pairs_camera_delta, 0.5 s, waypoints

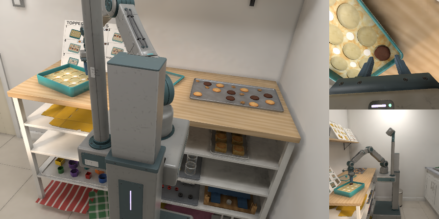R -392 -204 1407, -6 86 51, 92 -15 37, 53. Base. Camera 630, 6 -86 -50

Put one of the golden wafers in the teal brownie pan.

position x=+159 y=-17 z=-28 rotation rx=+0.3 ry=-3.7 rz=-2.4 grip=+6 | base forward=+0 left=+0 turn_left=+0.0
